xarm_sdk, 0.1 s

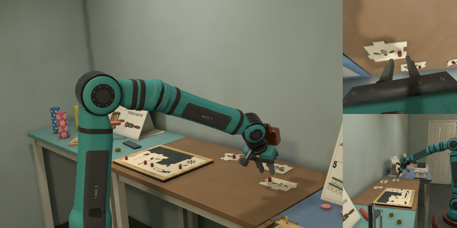R 754 12 836, 44 21 -87, -45 89 -1, 32. Camera -192 -1254 1466, 40 88 -24, 90 -43 -7
arm.set_servo_cartesian([754.3, 12.1, 835.8, -179.4, 29.1, -152.8])
arm.set_gripper_position(251)

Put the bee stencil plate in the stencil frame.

arm.set_servo_cartesian([758.9, 15.1, 826.2, -180.0, 29.6, -153.6])
